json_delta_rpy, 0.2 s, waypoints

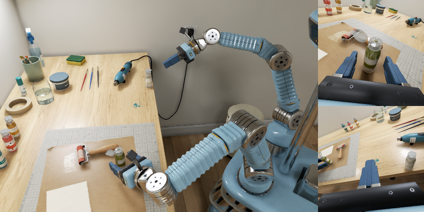R 552 195 193, 52 71 -47, 73 -65 -18, 0. L 411 627 50, 92 -19 -34, -21 -98 0, 64. Camera -43 998 731, 49 -62 -61, -78 -62 0

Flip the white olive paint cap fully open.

{"right": {"position": {"x": -0.6, "y": 0.5, "z": 0.5}}, "left": {"position": {"x": -63.9, "y": 12.9, "z": 36.0}, "rotation": {"roll": -0.3, "pitch": 0.3, "yaw": -0.8}}}
